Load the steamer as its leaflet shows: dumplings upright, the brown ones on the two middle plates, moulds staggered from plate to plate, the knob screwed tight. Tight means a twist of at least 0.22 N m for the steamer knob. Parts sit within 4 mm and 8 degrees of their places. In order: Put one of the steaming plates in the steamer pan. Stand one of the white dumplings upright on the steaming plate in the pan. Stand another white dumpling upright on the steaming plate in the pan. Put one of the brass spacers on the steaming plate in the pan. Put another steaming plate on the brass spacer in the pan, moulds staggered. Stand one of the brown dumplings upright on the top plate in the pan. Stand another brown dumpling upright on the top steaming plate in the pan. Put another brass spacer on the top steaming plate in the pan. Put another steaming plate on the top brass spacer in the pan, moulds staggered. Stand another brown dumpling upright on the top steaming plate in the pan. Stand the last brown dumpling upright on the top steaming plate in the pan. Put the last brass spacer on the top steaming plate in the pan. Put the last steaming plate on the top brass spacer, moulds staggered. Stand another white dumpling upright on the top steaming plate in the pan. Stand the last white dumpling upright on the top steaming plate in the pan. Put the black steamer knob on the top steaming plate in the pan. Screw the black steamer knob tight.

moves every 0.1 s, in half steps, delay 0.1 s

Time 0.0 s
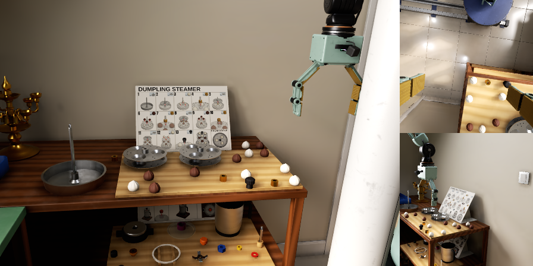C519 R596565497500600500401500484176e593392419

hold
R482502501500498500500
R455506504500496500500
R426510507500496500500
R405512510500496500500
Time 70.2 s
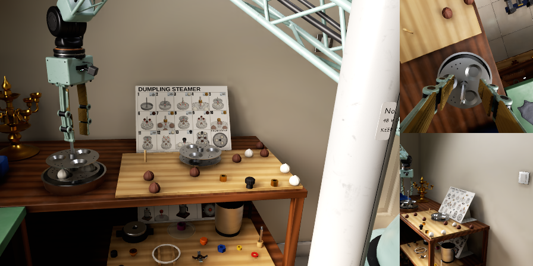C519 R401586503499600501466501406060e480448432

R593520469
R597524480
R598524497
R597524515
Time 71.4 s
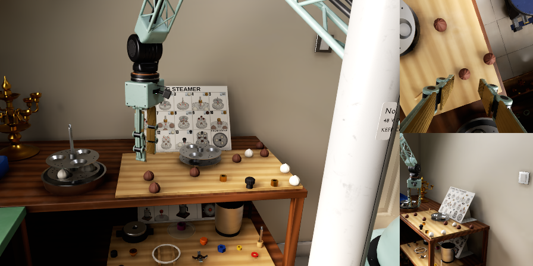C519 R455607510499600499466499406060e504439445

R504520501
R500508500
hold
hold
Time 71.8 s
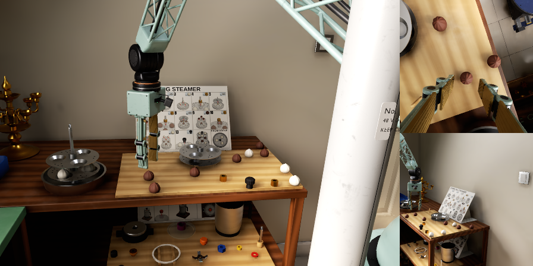C519 R455611510500600500466500406060e504440446

R500520500
R500540500
R500552502
R500546500
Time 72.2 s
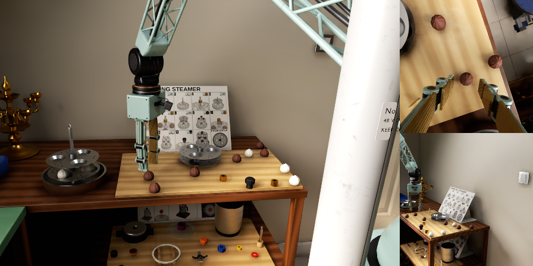C519 R455616510500600500466500406060e502443448

R500534500
R500522500
R500508500
hold
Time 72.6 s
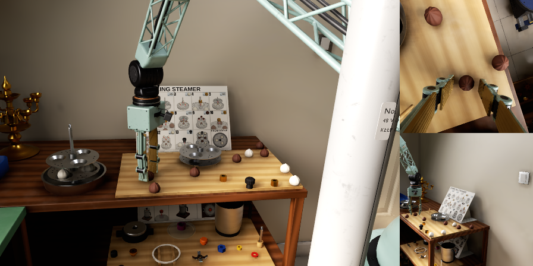C519 R455624510500600500466500406060e500448450

hold
hold
R500500500500500500472
hold
hold
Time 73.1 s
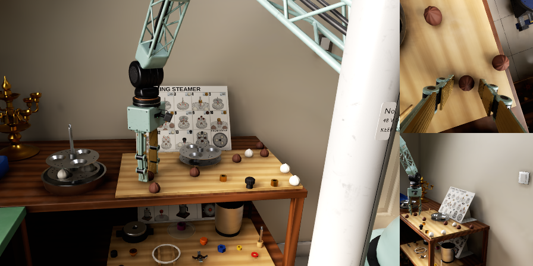C519 R455624510500600500466500406060e500448450

hold
hold
hold
R500498500
R500488500500500500494
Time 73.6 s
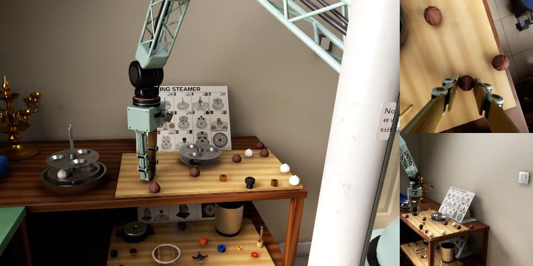C519 R455624510500600500466500406036e500448450

R500476500
R500460500
R500454500
R500458500
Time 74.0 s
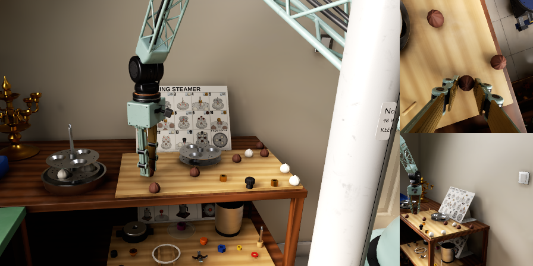C519 R455619510500600501466500406036e502444448

R500470500
R500486500
hold
hold
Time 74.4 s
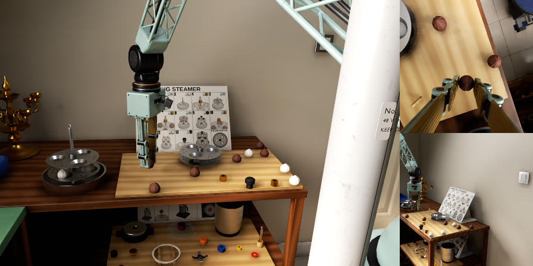C519 R455612510500600500466500406036e503440446

hold
R496470499
R488440500
R468418496
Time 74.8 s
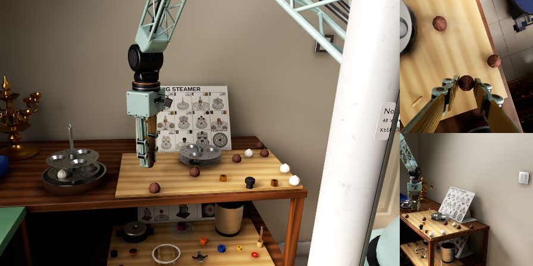C519 R455610510500600500466500406036e504439445

R446420497
R424426495
R412436495
R406446494
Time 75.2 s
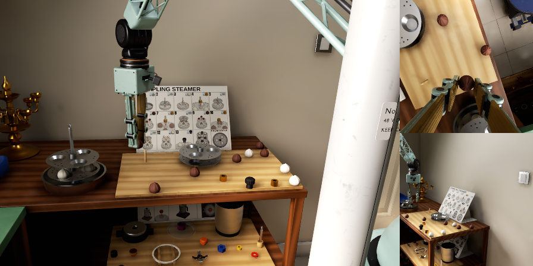C519 R442590509500600500466501406036e500433437

R406444494
R406444494
R406444494
R406444494
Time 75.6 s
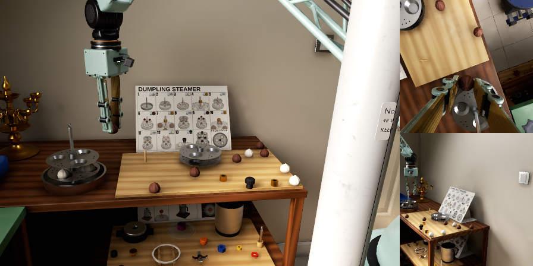C519 R424579508501600500466500406036e494436434

R408444494
R405446496
R405446496500498502500
R404448493
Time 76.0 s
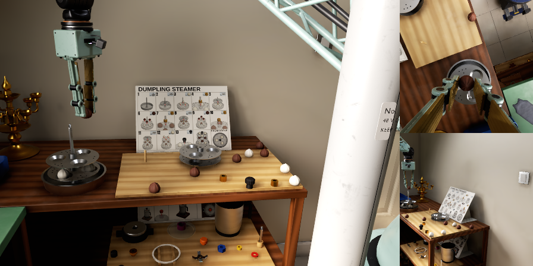C519 R404566507501600500466500406036e485442431

R406458494
R418502494
R438552497
R464592500
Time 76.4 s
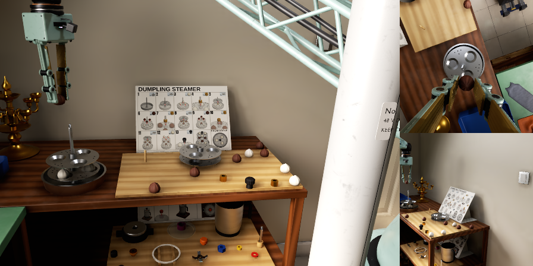C519 R382560505502600500467500406036e471461432

R488606500
R498612502
R500610502
R500602502
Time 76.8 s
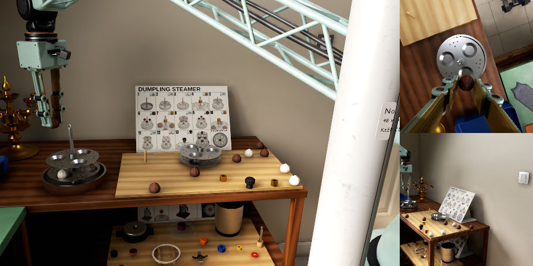C519 R379579505501600499467500406036e468468433

R502592500
R500574500
R500560500
R500540500
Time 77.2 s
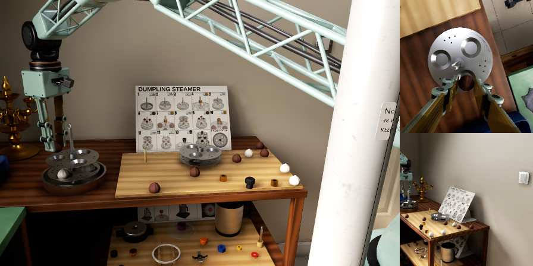C519 R379599505501600499467500406036e465475436

R500524500
R500512500
hold
hold
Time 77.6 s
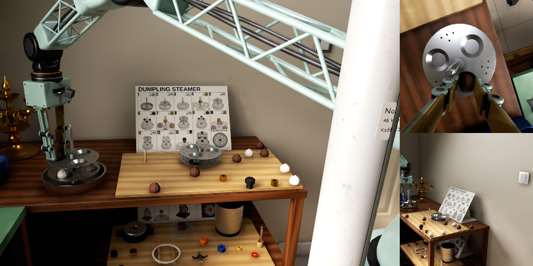C519 R379606505500600500467500406036e465478436

hold
R500500500500500500524
hold
hold
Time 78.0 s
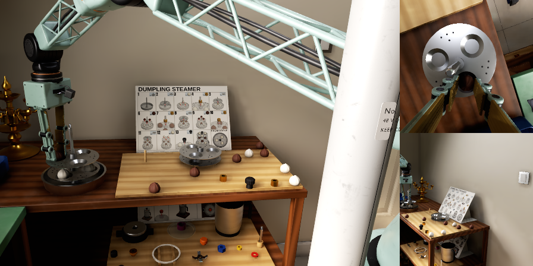C519 R379606505500600500467500406039e465478436

hold
hold
hold
R500496500
R500470500
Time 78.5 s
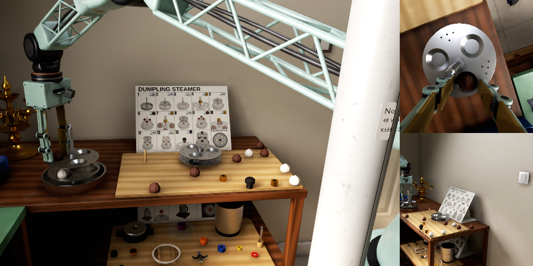C519 R379605505500600500467500406061e465477436

R500438500500504500500
R500408500500506500500
R500396498500508500500
R502392498500508500500
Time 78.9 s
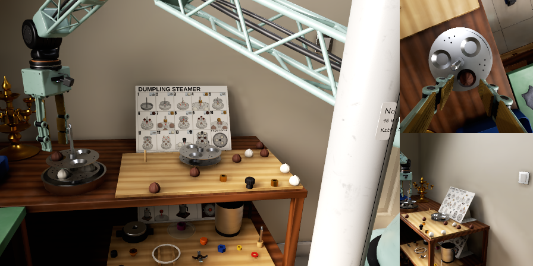C519 R379593505500600500465500406061e467471434

R502390500498508500500
R500390500498510498500
R502392500498508498500
R511394496498508498500
